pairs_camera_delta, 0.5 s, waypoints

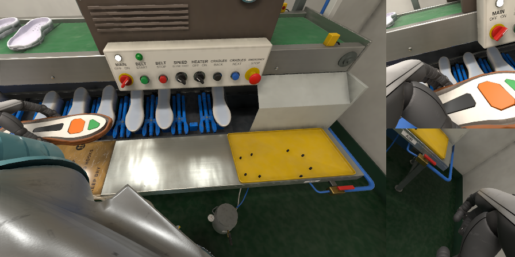R 611 391 296, 15 66 73, 30 -74 61, 30, tips 16 16 107, 16 78 107, 6 43 74. L -383 1 433, 48 46 75, 26 74 -62, 80, tips 15 2 125, 21 -94 125, 4 -94 125. Base. Head 36 50. Camera 588, 0 -64 -77

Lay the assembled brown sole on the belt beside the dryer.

R: position x=+0 y=+0 z=+0 grip=+1 thumb thumb_x=+0 thumb_y=+0 thumb_z=+0 index index_x=+0 index_y=+0 index_z=+0 middle middle_x=+0 middle_y=+0 middle_z=+0 | L: position x=-65 y=-80 z=-54 rotation rx=-0.1 ry=-2.6 rz=-3.6 grip=-15 thumb thumb_x=+3 thumb_y=-36 thumb_z=-1 index index_x=-1 index_y=+30 index_z=-2 middle middle_x=+0 middle_y=+14 middle_z=-1 | base forward=+0 left=+0 turn_left=+0.0 | head pan=-0.2 tilt=+0.0
